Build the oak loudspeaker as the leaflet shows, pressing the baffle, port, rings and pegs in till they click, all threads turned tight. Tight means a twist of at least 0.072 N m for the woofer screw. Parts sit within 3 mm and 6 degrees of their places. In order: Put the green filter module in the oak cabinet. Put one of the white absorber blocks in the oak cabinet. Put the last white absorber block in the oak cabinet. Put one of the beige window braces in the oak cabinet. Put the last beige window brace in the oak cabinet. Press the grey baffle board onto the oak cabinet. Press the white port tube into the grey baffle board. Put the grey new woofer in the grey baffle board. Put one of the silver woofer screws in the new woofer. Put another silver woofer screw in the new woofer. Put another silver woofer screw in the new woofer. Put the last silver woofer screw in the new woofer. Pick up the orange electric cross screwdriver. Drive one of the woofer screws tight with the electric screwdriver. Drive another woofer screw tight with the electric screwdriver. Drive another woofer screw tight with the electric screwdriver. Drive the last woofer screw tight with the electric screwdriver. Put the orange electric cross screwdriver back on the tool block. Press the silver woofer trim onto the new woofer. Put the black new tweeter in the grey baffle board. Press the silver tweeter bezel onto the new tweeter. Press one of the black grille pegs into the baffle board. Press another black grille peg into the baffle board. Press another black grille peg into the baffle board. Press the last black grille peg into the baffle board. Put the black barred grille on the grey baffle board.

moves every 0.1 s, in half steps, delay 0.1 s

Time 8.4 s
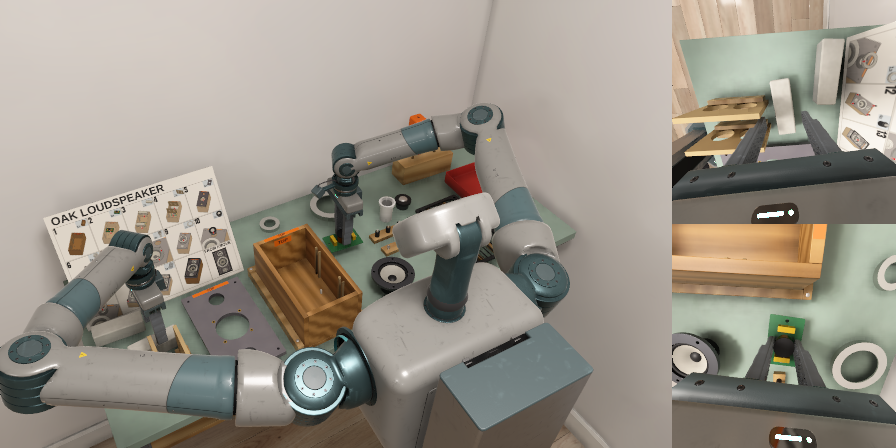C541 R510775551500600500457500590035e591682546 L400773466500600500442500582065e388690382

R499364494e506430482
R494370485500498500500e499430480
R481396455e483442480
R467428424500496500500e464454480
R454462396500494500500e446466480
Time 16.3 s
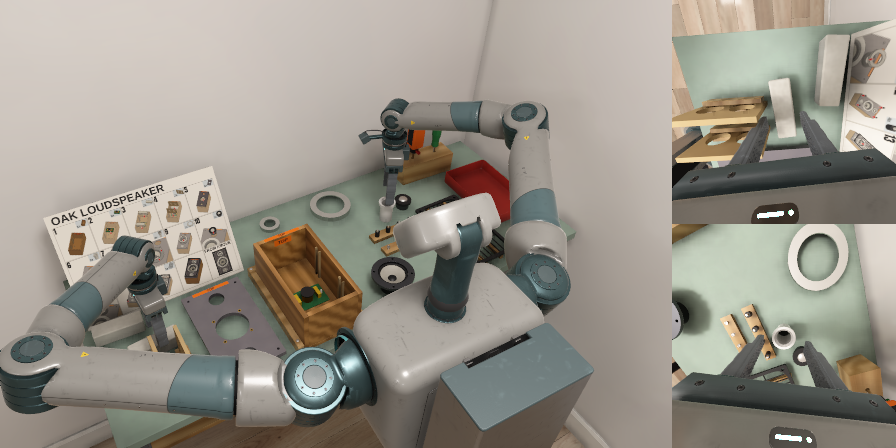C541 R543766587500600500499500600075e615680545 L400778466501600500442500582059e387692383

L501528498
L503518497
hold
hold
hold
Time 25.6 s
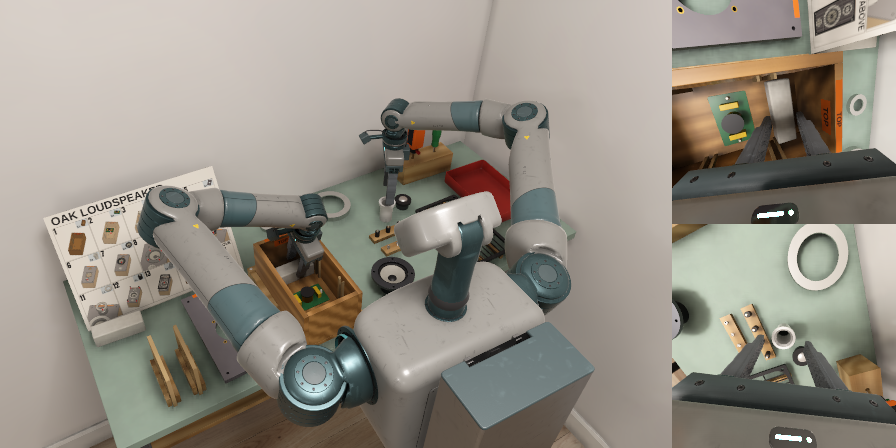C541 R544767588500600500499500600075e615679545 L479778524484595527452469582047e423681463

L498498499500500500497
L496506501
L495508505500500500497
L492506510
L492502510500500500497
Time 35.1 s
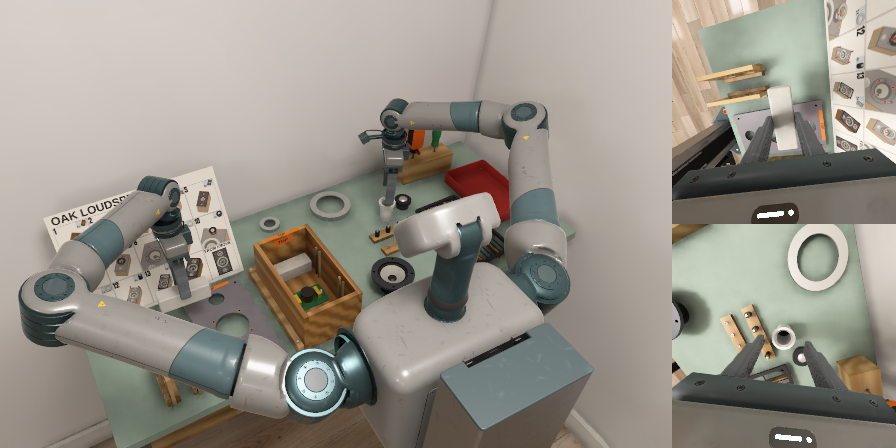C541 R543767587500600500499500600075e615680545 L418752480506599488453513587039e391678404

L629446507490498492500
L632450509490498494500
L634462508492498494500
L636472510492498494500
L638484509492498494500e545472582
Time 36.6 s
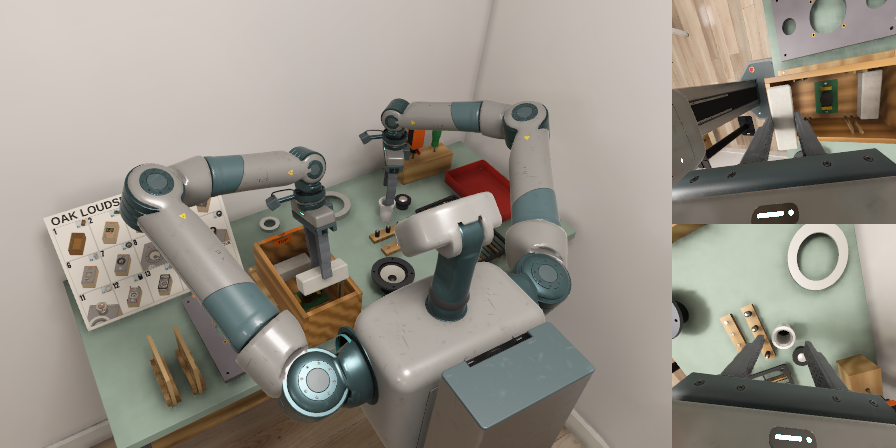C541 R544767588500600500499500600075e615679545 L497743486515595474452530582039e422661452

L499512496
hold
hold
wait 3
L497500497
L497500495
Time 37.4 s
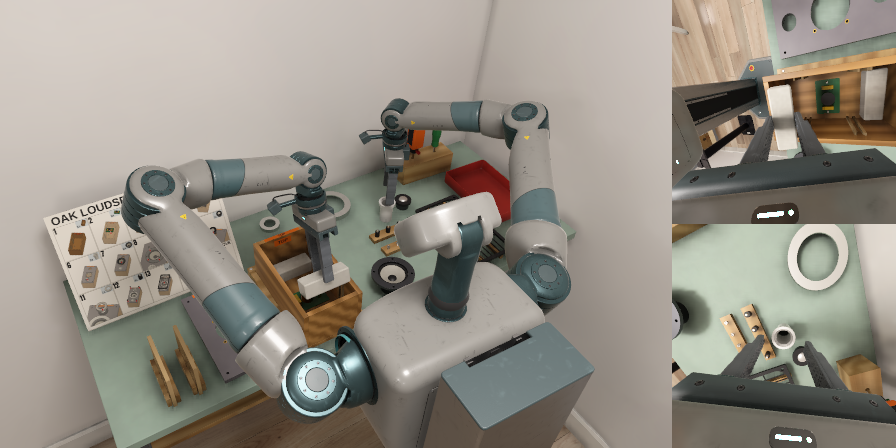C541 R544767588500600500499500600075e615679545 L498746486515595473452531582039e422663454

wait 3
L500498498
hold
hold
L500520498
L498544499502500500500
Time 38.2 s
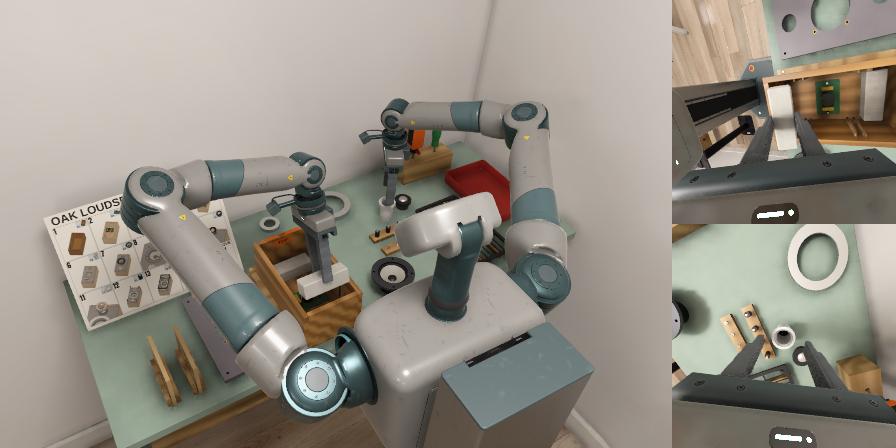C541 R544767588500600500499500600075e615679545 L497747486515595473452531582039e421663453

L498570499
L498586499e497548521
L500594498
L499596496
L499586496
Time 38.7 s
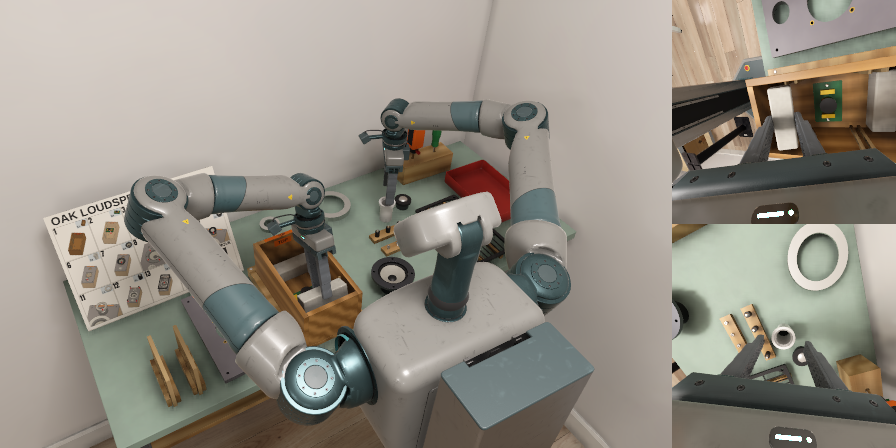C541 R543767588500600500499500600075e615679545 L497763486516595474452531582039e421671457

L500570498
L500552498
L500536498
L500526498
L500522498
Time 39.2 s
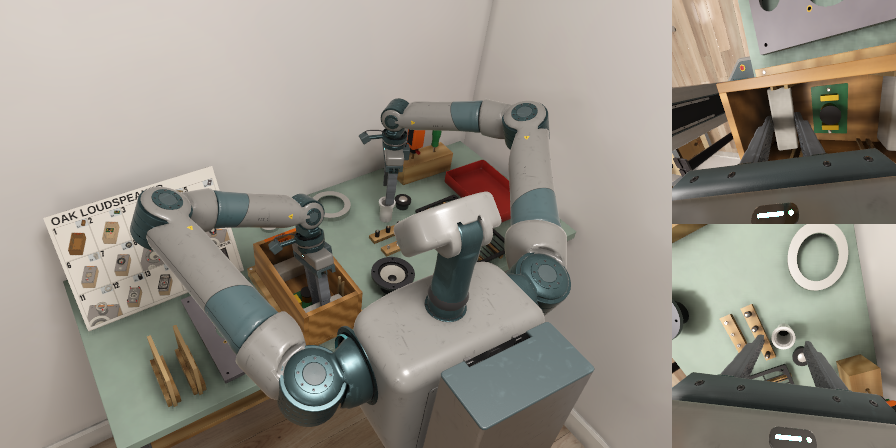C541 R544767588500600500499500600075e615679545 L497777486516595474452531582039e421680460

hold
L500506498
hold
hold
hold
hold
hold
L499500496500500500508
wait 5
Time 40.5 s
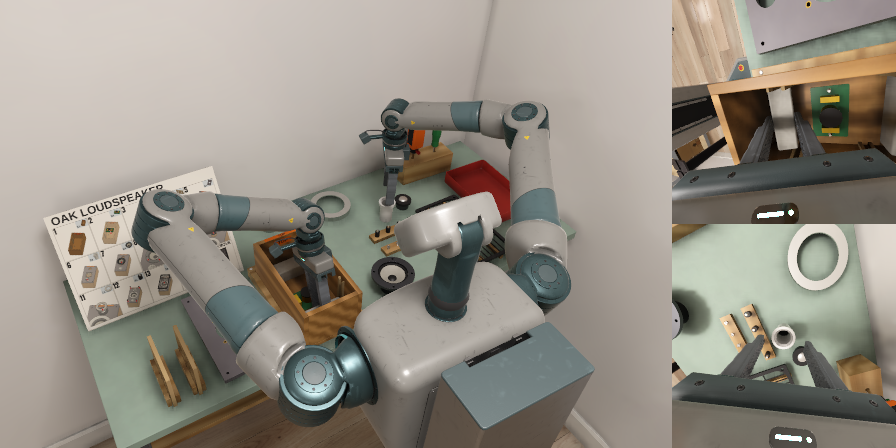C541 R544767588500600500499500600075e615679545 L497779486516595474452530582039e421682461

hold
hold
L501496498
L501492498
L503488495e502492500
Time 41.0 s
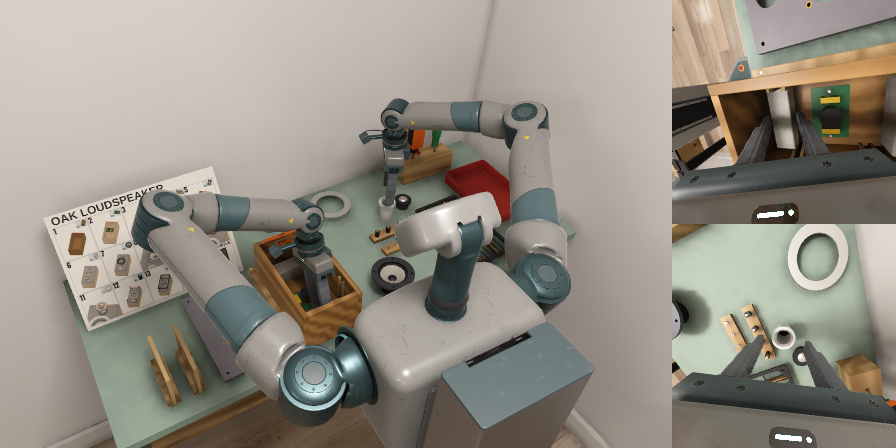C541 R544767587500600500499500600075e615679545 L497779486516595474452530582047e421682461

L501488496e502490500
L501490496
L501492496
L501498494500500500497
L502506491
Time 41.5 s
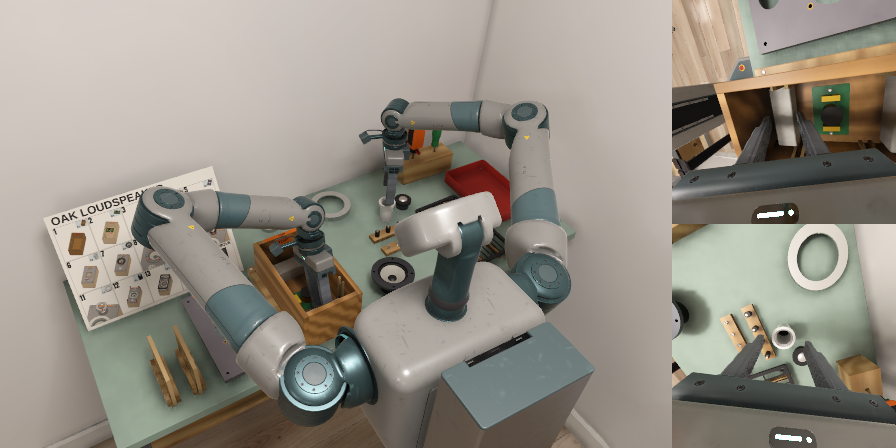C541 R544767587500600500499500600075e615679545 L497777486516595474452530582047e421680461

L503508489500500500497
L507506486
L507502486500500500497
hold
L503500495500500500497
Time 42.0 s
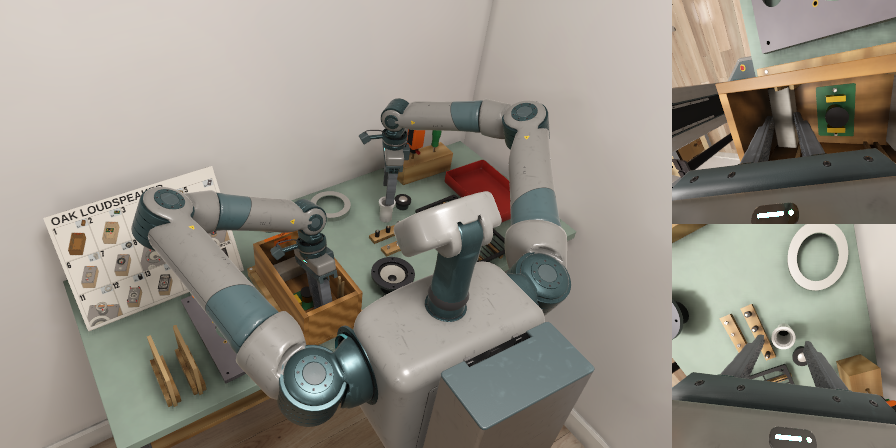C541 R544767588500600500499500600075e615679545 L498778484515595474452531582038e421680461

hold
hold
hold
L496482501
L495464505
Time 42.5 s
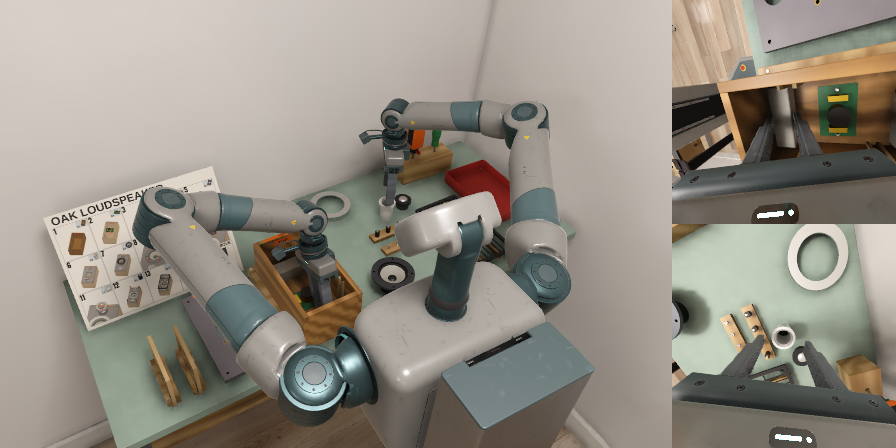C541 R544767588500600500499500600075e615679545 L499779483515595473452531582035e421681461

L495440505
L497422503
L498404500e499446478
L495392497e497440472
L485394491502492500500e488440458
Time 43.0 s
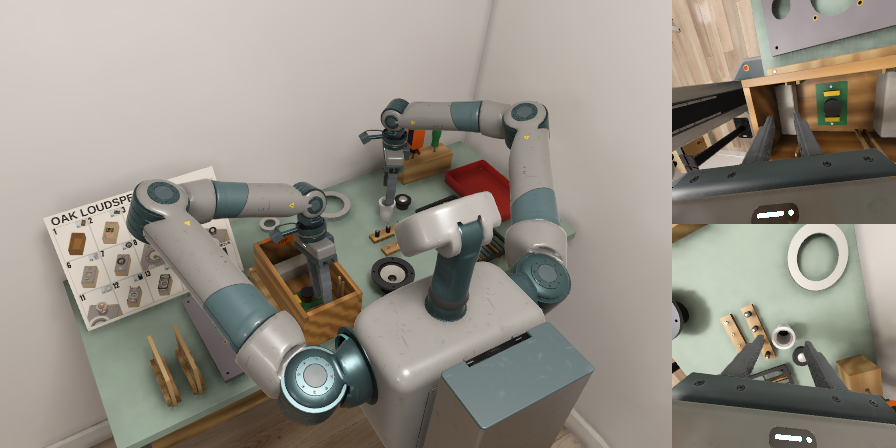C541 R543767588500600500499500600075e615679545 L498766485515595474452530582035e421673458

L471408484502482501500e476446444
L453440475505472503500
L437470468505462505500
L427490464508458506500
L423498463508454508500
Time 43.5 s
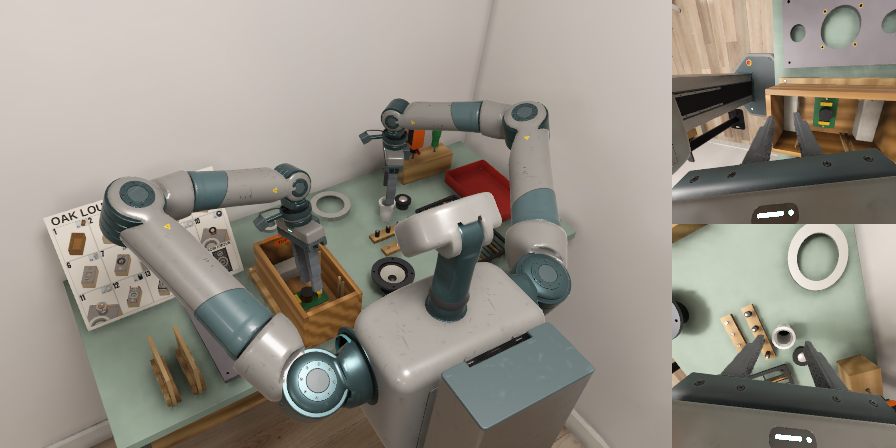C541 R544767587500600500499500600075e615680545 L489749481518596480437527573035e415662445

L423500461506454509500e450488407
L423500461506454509500e457490408
L423500463506456509500
L423500463504456509500
L421500462504454509500
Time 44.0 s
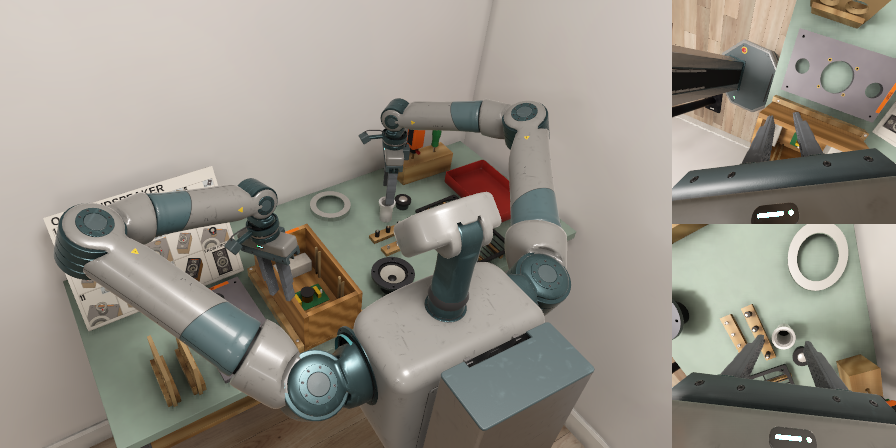C541 R543767587500600500499500600075e615679545 L473750473517598491415519549035e404660424

L421500462502454510500
L421502462502454510500e475506414
L423504461502454510500
L423506461500454510500
L422508459500454510500e477534421
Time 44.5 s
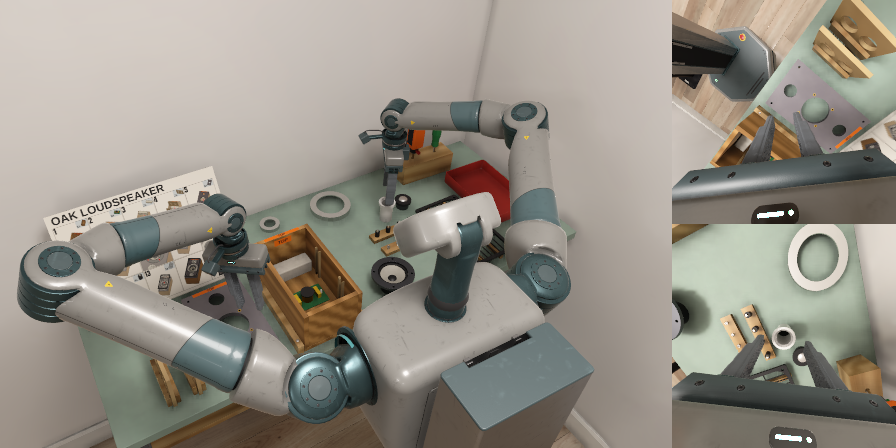C541 R543767587500600500499500600075e615679545 L455750466512599498402512517035e397661404

L420508460500454508500e474550420
L420510460500454508500
L420508460498454509500
L422508459498454509500e487544431
L422508459498454509500e488552433
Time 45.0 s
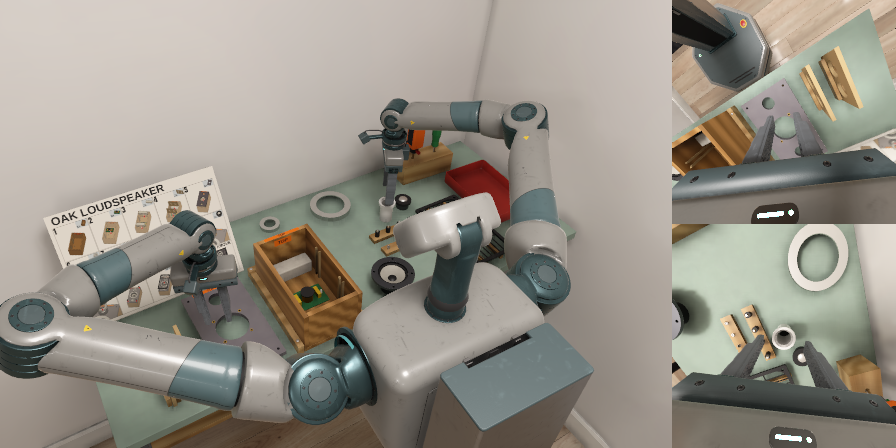C541 R543766587500600500499500600075e615680545 L438752457506600501402507482035e392670385

L422508459498454509500
L429508462496458507500
L438508466496464507500
L459512475497476505500
L476518485499486504500
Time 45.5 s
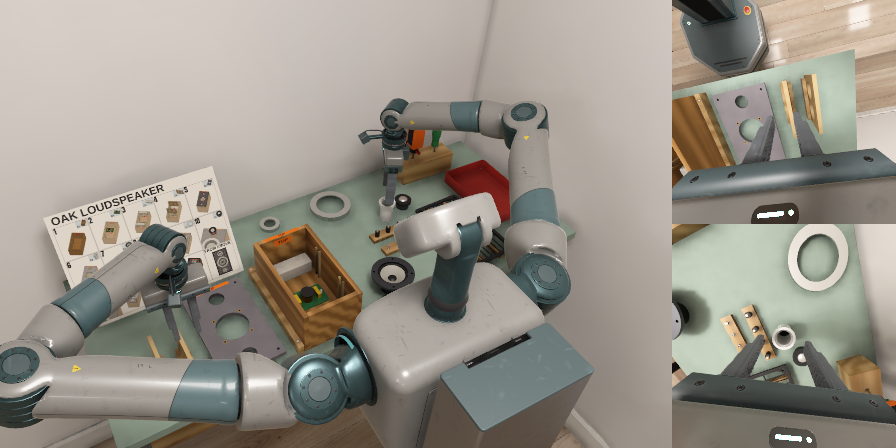C541 R543766587500600500499500600075e615679545 L423754450501600501412502453035e390680371

L490516492
hold
hold
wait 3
L504496501
hold
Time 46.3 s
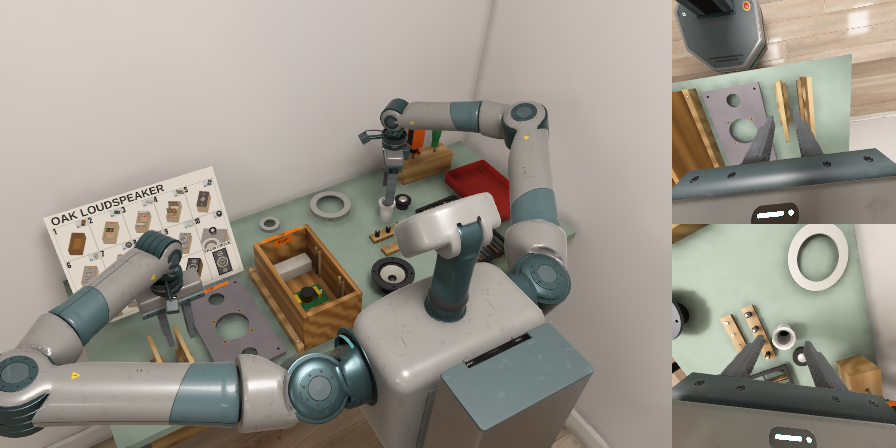C541 R543767587500600500499500600075e615680545 L420757448500600500414500449035e390683369

hold
L504498499
hold
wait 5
L502512500500500500494
L501528498e496522507
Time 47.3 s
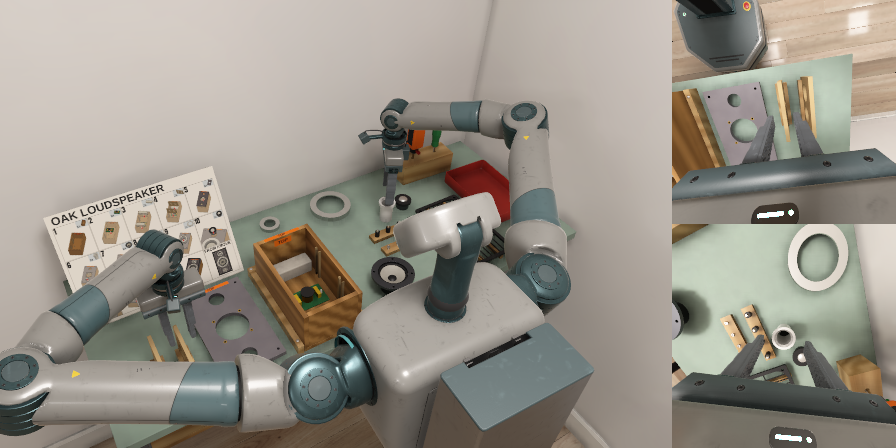C541 R543766587500600500499500600075e615679545 L421757449500600500414500449035e390682369

L503546497500500500495
L501554498
L501552498
L501546498
L503536497
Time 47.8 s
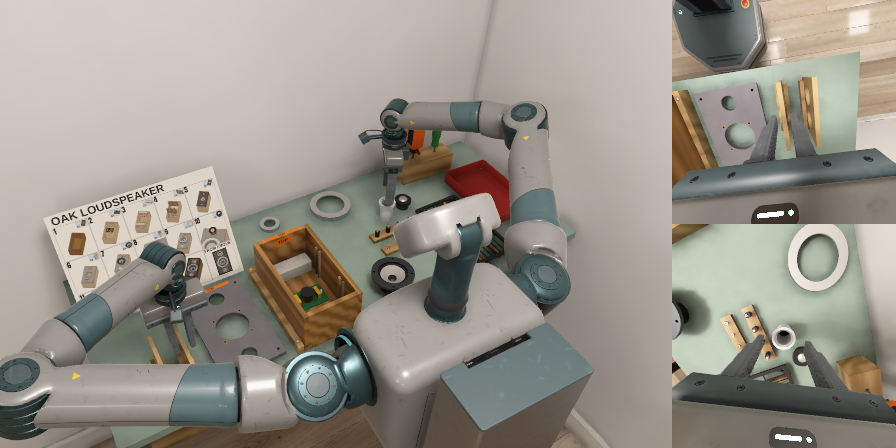C541 R543766587500600500499500600075e615680545 L421766448500600500414500449024e389687370

L502526500
L502516500
hold
hold
hold
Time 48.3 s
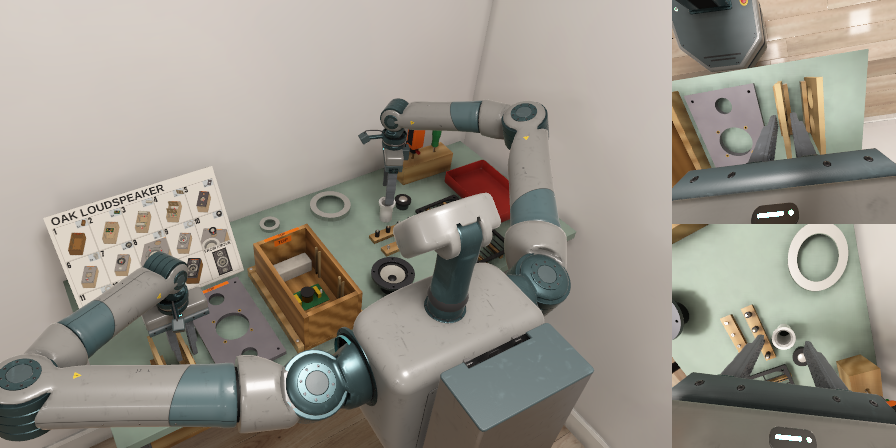C541 R543766587500600500499500600075e615680545 L421772448500600500414500449024e389689371

L501498498500500500494
hold
L501498498500500500494
hold
L502498500500500500496
